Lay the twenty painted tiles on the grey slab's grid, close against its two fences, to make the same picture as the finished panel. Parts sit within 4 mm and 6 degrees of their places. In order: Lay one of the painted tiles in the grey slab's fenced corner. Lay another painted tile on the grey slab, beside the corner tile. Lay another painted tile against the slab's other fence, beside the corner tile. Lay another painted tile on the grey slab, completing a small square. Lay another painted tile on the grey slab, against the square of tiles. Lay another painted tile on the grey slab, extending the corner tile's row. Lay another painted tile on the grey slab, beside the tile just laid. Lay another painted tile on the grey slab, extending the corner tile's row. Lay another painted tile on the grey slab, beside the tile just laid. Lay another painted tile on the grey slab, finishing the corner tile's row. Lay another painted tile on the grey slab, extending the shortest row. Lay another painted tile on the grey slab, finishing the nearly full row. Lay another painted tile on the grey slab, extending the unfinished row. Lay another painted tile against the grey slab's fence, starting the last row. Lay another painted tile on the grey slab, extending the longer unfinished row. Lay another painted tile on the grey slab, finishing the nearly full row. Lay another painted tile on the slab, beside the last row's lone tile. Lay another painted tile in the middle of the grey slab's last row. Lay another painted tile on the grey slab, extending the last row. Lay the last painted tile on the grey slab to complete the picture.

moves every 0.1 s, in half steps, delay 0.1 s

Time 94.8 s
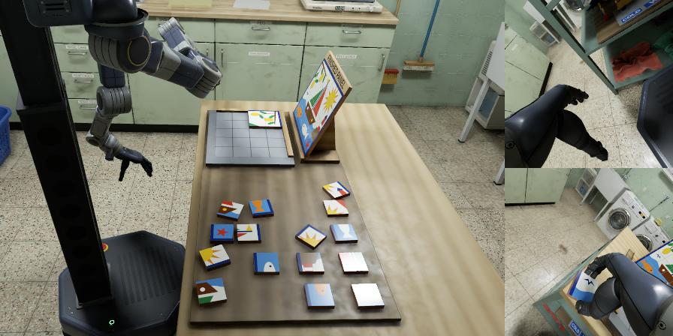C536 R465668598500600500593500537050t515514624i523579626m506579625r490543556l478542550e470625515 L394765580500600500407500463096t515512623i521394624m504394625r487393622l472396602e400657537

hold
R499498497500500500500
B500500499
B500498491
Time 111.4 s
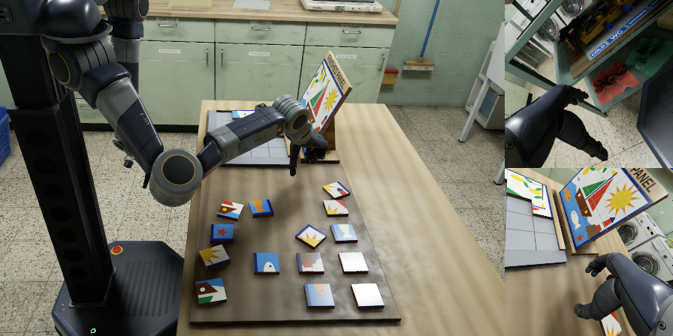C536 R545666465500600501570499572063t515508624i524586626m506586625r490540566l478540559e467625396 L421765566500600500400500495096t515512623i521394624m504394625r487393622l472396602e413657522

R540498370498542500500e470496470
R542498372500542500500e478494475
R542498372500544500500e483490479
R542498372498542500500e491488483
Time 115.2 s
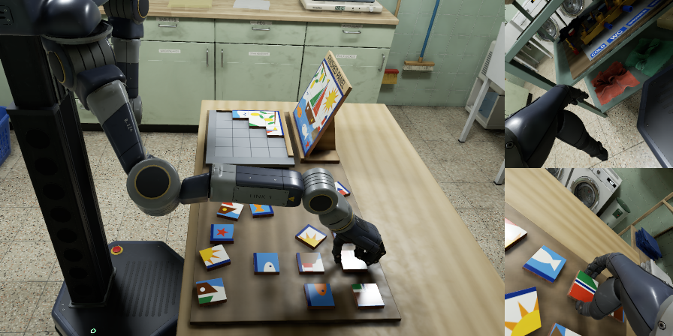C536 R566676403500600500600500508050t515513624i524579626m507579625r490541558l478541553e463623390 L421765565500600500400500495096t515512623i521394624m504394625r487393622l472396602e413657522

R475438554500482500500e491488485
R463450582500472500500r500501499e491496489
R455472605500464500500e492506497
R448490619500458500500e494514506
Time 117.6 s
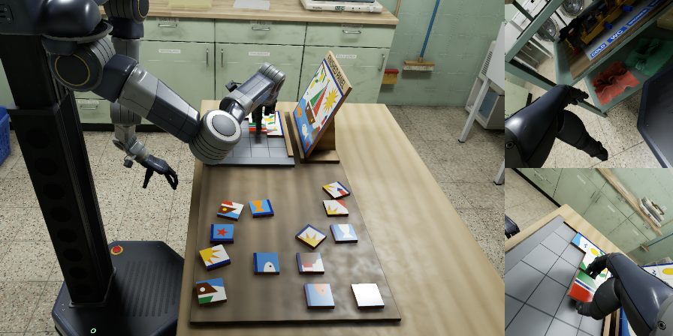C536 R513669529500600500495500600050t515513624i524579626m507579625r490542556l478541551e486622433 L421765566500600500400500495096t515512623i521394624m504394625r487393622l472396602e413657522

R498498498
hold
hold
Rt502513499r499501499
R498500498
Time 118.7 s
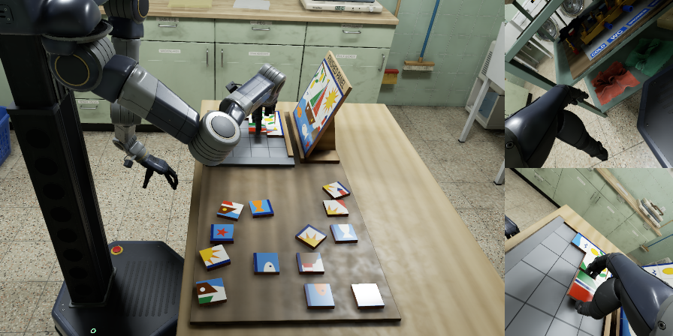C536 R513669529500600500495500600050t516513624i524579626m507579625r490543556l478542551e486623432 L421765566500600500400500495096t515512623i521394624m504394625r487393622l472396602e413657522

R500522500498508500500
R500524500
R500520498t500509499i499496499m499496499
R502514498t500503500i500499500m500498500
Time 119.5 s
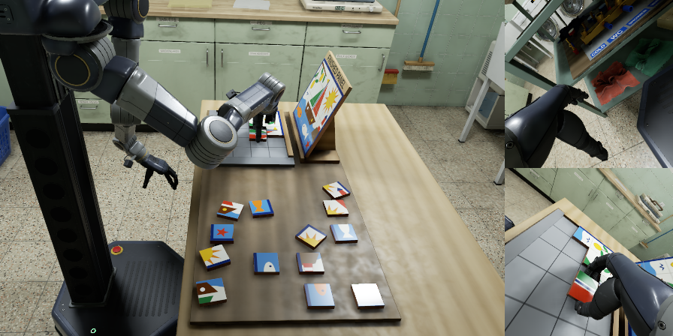C536 R514675529500600502498498600054t516511624i524581625m506580626r490543556l478542551e484626432 L421765566500600500400500495096t515512623i521394624m504394625r487393622l472396602e413657522

R488492495522496501500t500496500i500505500m500505500r500498504l501498502
R490492501522496501500t499497500r500499504l501498506
R495492512518496501500t499499500r500498507l500499504
R499496522510498501500l500499503
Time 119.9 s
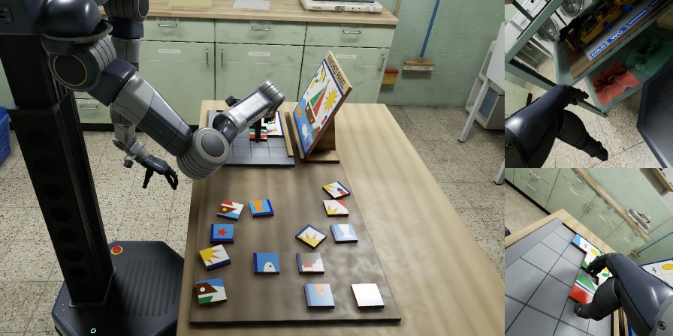C536 R513674529499599517495483598063t516507624i524586625m506585625r490541559l479540555e479632429 L421765566500600500400500495096t515512623i521394624m504394625r487393622l472396602e413657522

R502498526r500500504l500500502
R500498524r500500502e511488517
R499498518r500500502l501500502
Rr500500502
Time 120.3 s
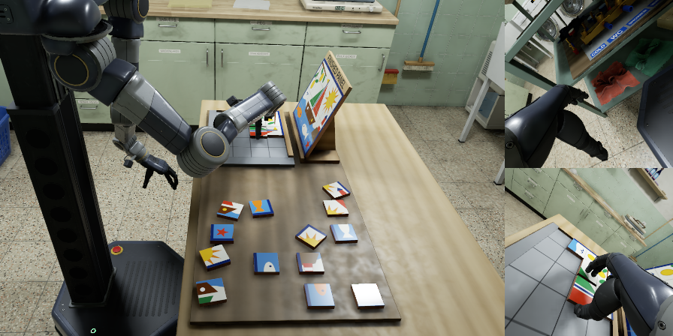C536 R513673535499598520495480598064t515507624i524586625m506586625r490541564l478539557e481630432 L421765566500600500400500495096t515512623i521394624m504394625r487393622l472396602e413657522

R498500502r500500502l501500502
hold
Rt500502500l500500501
R498498498
R499498492
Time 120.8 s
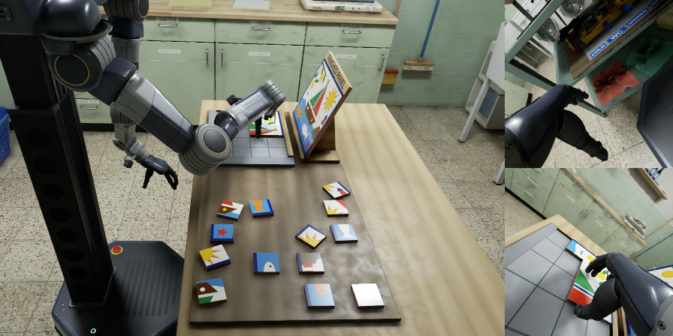C536 R513674535499598520495480598064t515507624i524586625m506586625r490541566l479539559e481630432 L421765566500600500400500495096t515512623i521394624m504394625r487393622l472396602e413657522

R499494488
R501474488496504500500
R501454490492512499500
R503454486488526499500t500499500
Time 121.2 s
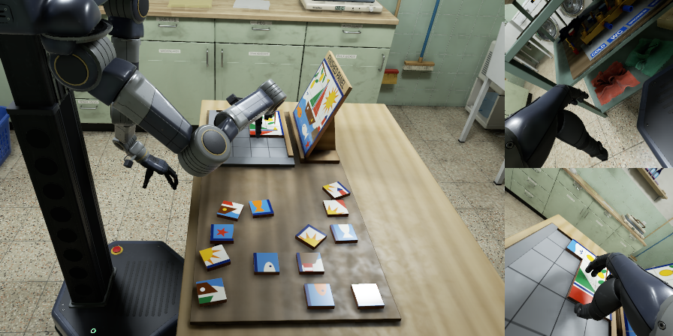C536 R514670533499598518497482598063t515508624i524586625m506586625r490541566l478539559e482628430 L421765566500600500400500495096t515512623i521394624m504394625r487393622l472396602e413657522

R506460474484540501500
R509440454482554503500
R510418437484566505500e519454459
R505414416488572505500
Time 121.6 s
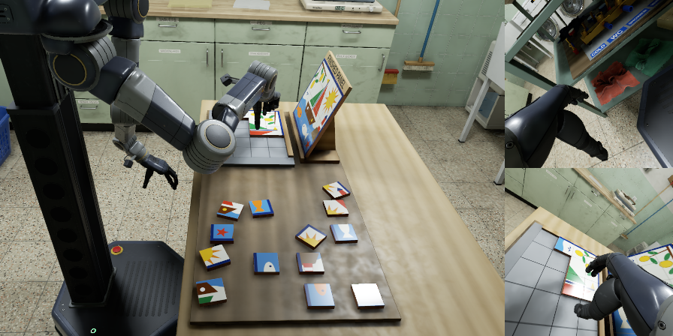C536 R515658525502600506530494595063t515507624i524586625m506586625r490541566l478539559e485621423 L421765566500600500400500495096t515512623i521394624m504394625r487393622l472396602e413657522

R500424400492572505500
R495442387496572504500
R489460381498572502500e472498438
R484476377498570502500e466504440
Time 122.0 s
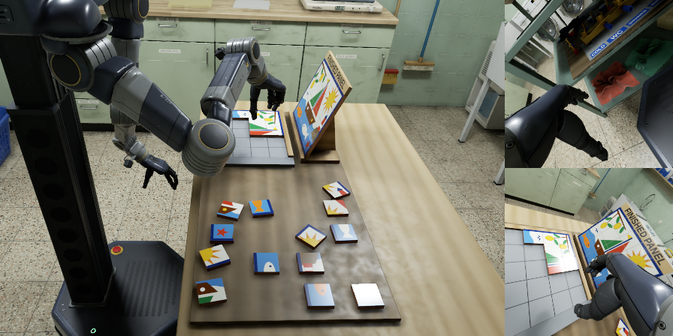C536 R516643503501600501575499566063t515507624i524586625m506586625r490541566l478539559e482618410 L421765566500600500400500495096t515512623i521394624m504394625r487393622l472396602e413657522

R478492372498568502500e456514439
R474506372500568502500e446524442
R472514374500566502500e439526446
R470522378498564502500e433530452
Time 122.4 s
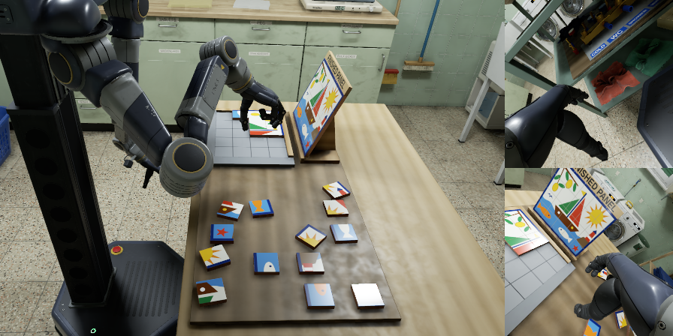C536 R511642476501600501598499521063t515507624i524586625m506586625r490541566l478539559e470623397 L421765566500600500400500495096t515512623i521394624m504394625r487393622l472396602e413657522

R468528380498564502500e427532457
R465534382498564502500e418534461
R463540381498562504500e408532464
R461544383500560504500e400528468
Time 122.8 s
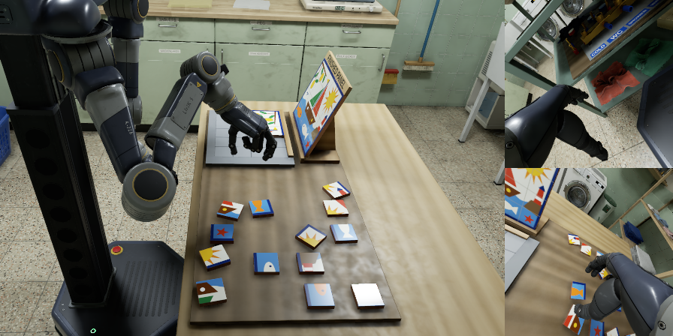C536 R504649446501600500595499468063t515507624i524586625m506586625r490541566l478539559e452630388 L421765565500600500400500495096t515512623i521394624m504394625r487393622l472396602e413657522

R459548387500558502500e393524473
R459550389498558502500e393520479
R459550391498556502500e394512489
R458550397498552502500e402506496
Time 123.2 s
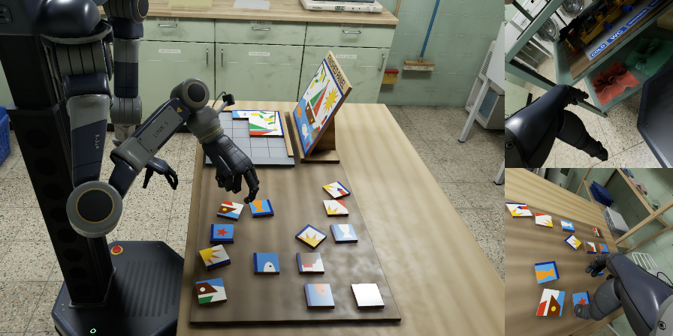C536 R497659425500600500576500435063t515507624i524586625m506586625r490541566l478539559e428634384 L421765565500600500400500495096t515512623i521394624m504394625r487393622l472396602e413657522

R460546405500548500500e412502500
R467536422500540500500
R474526438498532500500
R482520461498522500500e476488492
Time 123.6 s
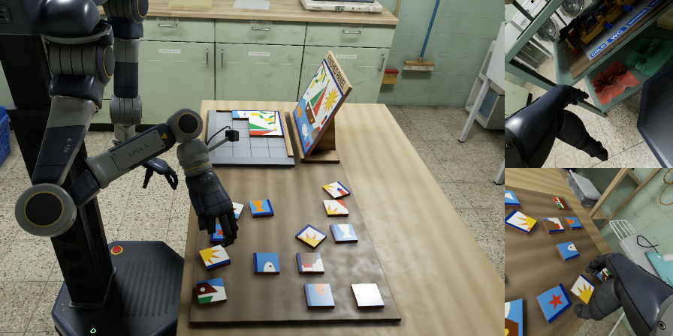C536 R489668405500600500550500413063t515507624i524586625m506586625r490541566l478539559e412634384 L421765565500600500400500495096t515512623i521394624m504394625r487393622l472396602e413657522

R489518477500512502500e491476481
R495510490e499482486
R496504498e500494494
hold
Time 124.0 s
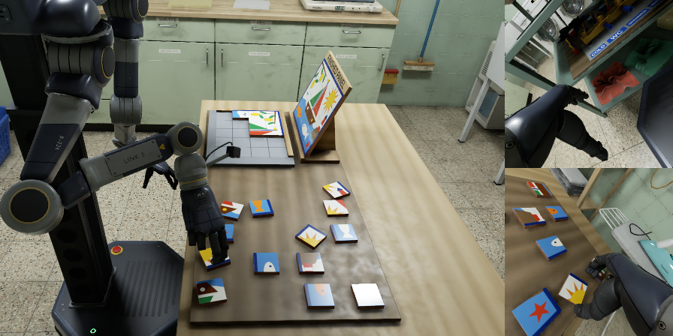C536 R487671401500600500543500410063t515507624i524586625m506586625r490541566l478539559e411631382 L421765565500600500400500495096t515512623i521394624m504394625r487393622l472396602e413657522

hold
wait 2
R500498502
hold
R500498502
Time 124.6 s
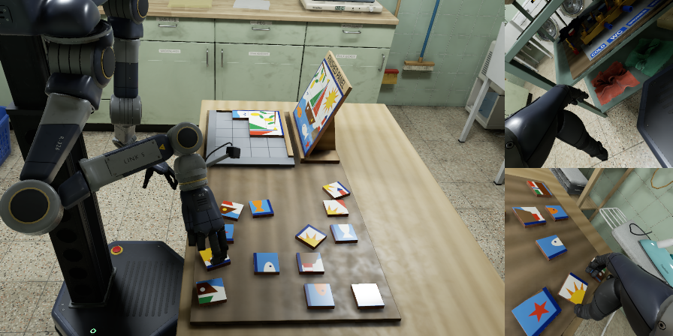C536 R487671401500600500543500410063t515507624i524586625m506586625r490541566l478539559e411631382 L421765565500600500400500495096t515512623i521394624m504394625r487393622l472396602e413657522

hold
hold
R498514504e503490492
R498528504498502498500e507478484
R500532502e511472479
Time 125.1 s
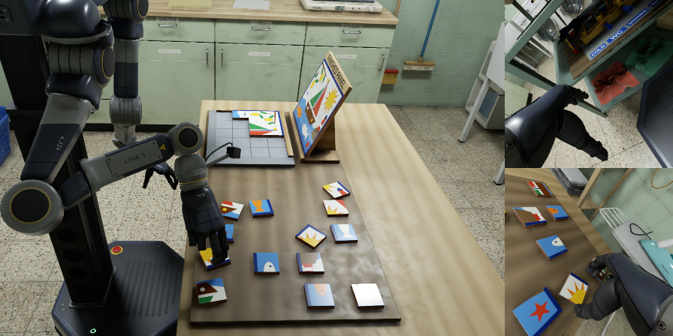C536 R487673401500600500543500410063t515507624i524586625m506586625r490541566l478539559e412629380 L421765565500600500400500495096t515512623i521394624m504394625r487393622l472396602e413657522

R500528502500500500500t500505500i500496500m500496500e513474481
R498520502i500495500m500495500e509486489
R498512500t500505500i500495500m500495500
Rt500505500i500495500m500495500
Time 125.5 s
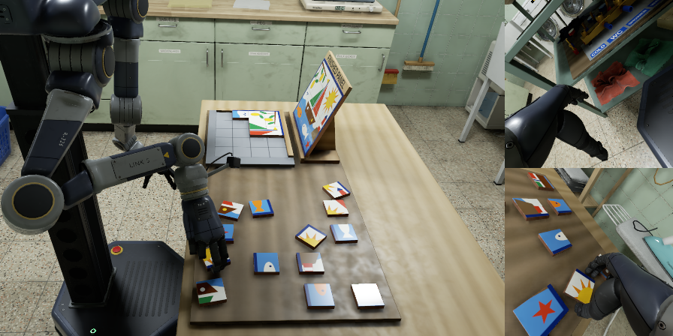C536 R487679401500600500543500410056t515511624i524582625m506582626r490541566l478539559e414626377 L421765566500600500400500495096t515512623i521394624m504394625r487393622l472396602e413657522

Ri500495500m500495500
Rt500499500i500495500m500498500
Rt500503500i500499500
Rt500509499i499498500m500497499r500500498l501500498
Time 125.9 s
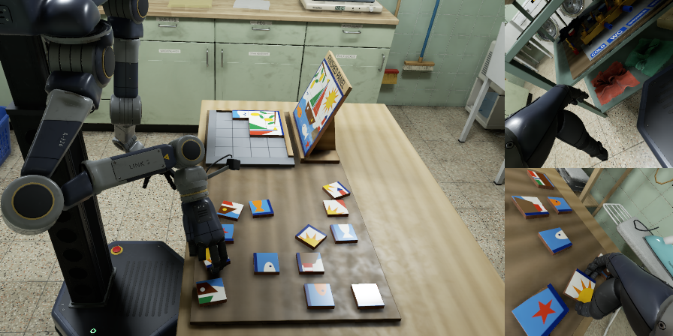C536 R487679401500600500543500410053t515511624i524579626m506579626r490541566l478539559e414626377 L421765565500600500400500495096t515512623i521394624m504394625r487393622l472396602e413657522

Rt501514499i499497500m500496499r500500497
R500494504m500495499l501500497
R501476508500498500500t501513499i500493499m500493499r500500497
R505454518500496500500t500512499r500500497l501500497
R511442543500488500500
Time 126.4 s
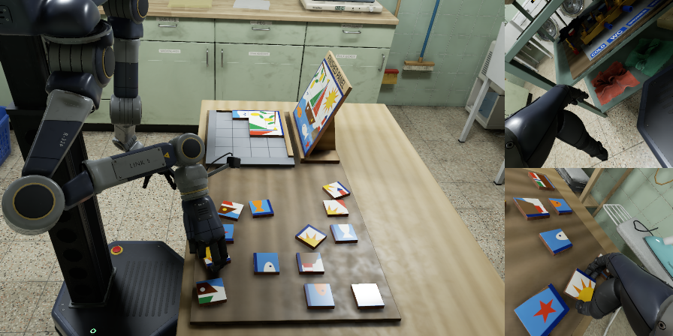C536 R488676402500600500543500410050t516514624i524579626m506579626r490541563l479539556e416626377 L421765565500600500400500495096t515512623i521394624m504394625r487393622l472396602e413657522

R520442569500480500500r500500497l500501498e568504502
R528462596500472500500l500500498e593512514
R535484616500466500500e606522529
R538496627500464500500r500501497l500501498e613526545
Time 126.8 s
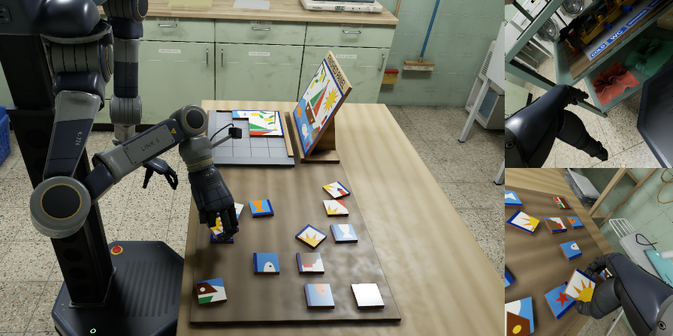C536 R493666419500600500558500419050t515513625i524579625m507579626r490540560l479540554e434629380 L421765565500600500400500495096t515512623i521394624m504394625r487393622l472396602e413657522

R538498629500464500500e611522555
R538498629500462500500e606516565
R538498631500462498500e598508570
R538498631500462498500t501513498r500501499l500501499e591502576
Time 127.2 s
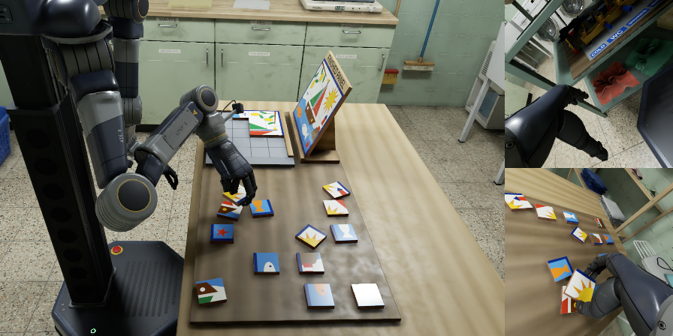C536 R503666450500600499580500440050t515513625i524579625m507579626r490541557l478541552e458632394 L421765565500600500400500495096t515512623i521394624m504394625r487393622l472396602e413657522

R538500631502462500500e583494577
R538500631502462500500e575488579
R540498629502462498500e567482580
R540498629500460498500e561478580
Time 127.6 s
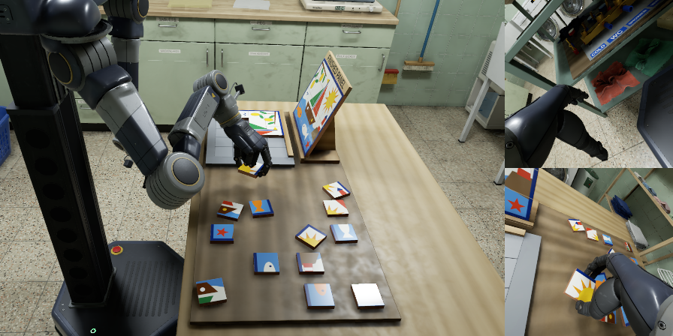C536 R510666475499600499592500462050t515513624i524579625m507579626r490542556l478542551e475630412 L421765566500600500400500495096t515512623i521394624m504394625r487393622l472396602e413657522

R540498627500462498500e553476582
R536498625502464498500e543474579
R535500616502466498500e534474572
R530506596502470498500e524478562
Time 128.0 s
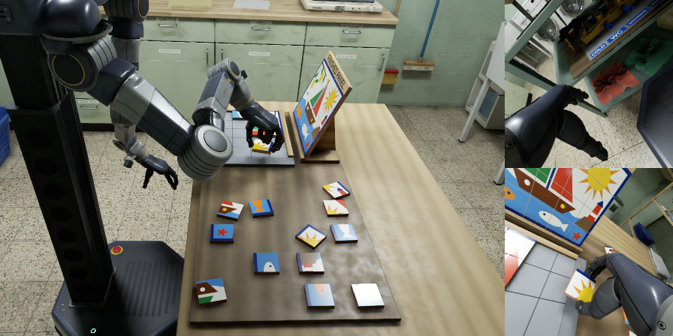C536 R518666502500600499599500489050t515513624i524579625m507579626r490542556l478542551e485624430 L421765566500600500400500495096t515512623i521394624m504394625r487393622l472396602e413657522

R525510574502476498500
R517510547502484498500
R510510527502492500500
R505506510502496500500
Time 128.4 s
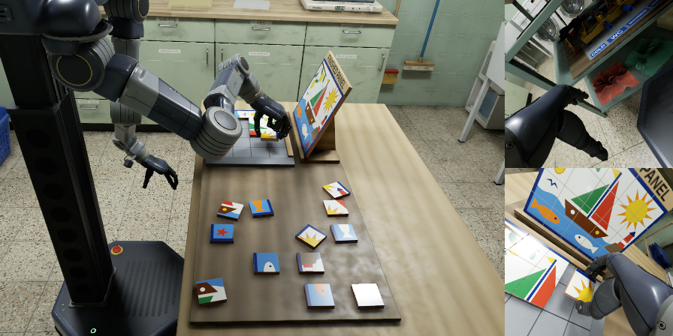C536 R523669517500600499600500504050t515513624i524579625m507579626r490542556l478542551e487623438 L421765566500600500400500495096t515512623i521394624m504394625r487393622l472396602e413657522

hold
hold
hold
hold
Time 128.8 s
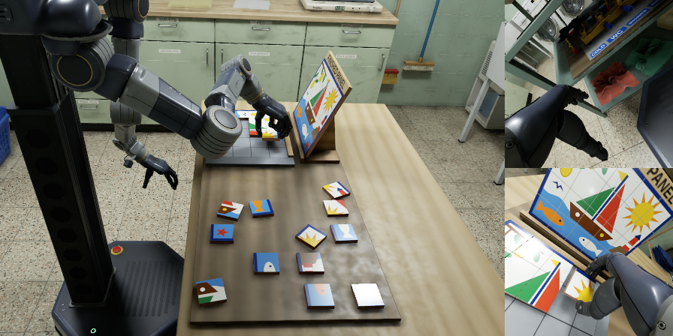C536 R524669518500600500600500505050t515513624i524579625m507579626r490542556l478542551e487623438 L421765566500600500400500495096t515512623i521394624m504394625r487393622l472396602e413657522

hold
hold
R498498498
Rt502512499r499501499
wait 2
R498512498
R496524498
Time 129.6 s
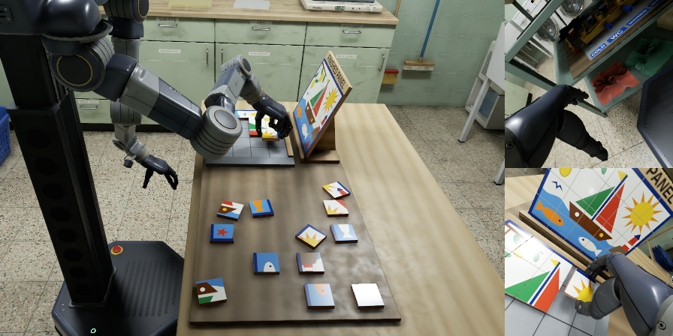C536 R524670518500600500600500505050t516513624i524579625m507578626r489543556l478542551e486623438 L421765566500600500400500495096t515512623i521394624m504394625r487393622l472396602e413657522

R498526500
R498522502t500510499i499496500m500496499
R498514502t500503500i500499500m500498500
R498506504500498498500t500499500i500501500m500501500
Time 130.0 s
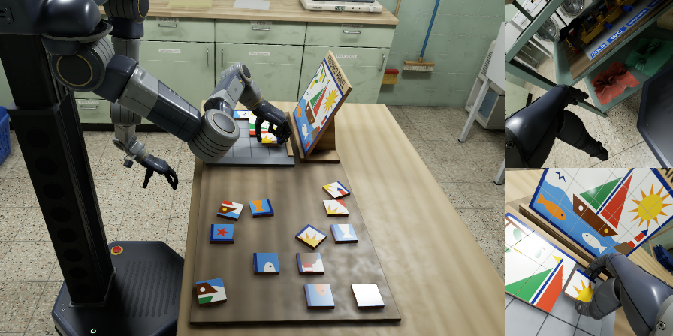C536 R524675518500600500600500505051t516513624i524579626m507579626r489543556l478542551e485625438 L421765566500600500400500495096t515512623i521394624m504394625r487393622l472396602e413657522

R498500504500498494500t500498500i500502500m500502500
R496496504501500490500t500497500i500503500m500503500
R494492506501502484500t500496500i500504500m500504500e502498502
R494492506501500478500t500496500i500505500m500506500r500498504l500498504e502498502
